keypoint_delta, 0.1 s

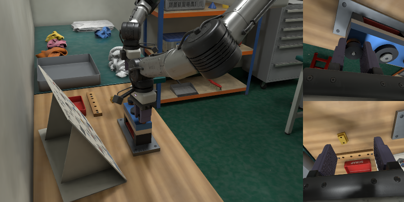R -78 467 1188, 0 100 0, 33 0 -94, 70. L -22 506 867, 0 100 0, -49 0 87, 29. Base. Camera 633, 1 46 89, 100 -2 0

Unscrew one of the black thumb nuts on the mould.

R500500500 L500500500490500479509500521
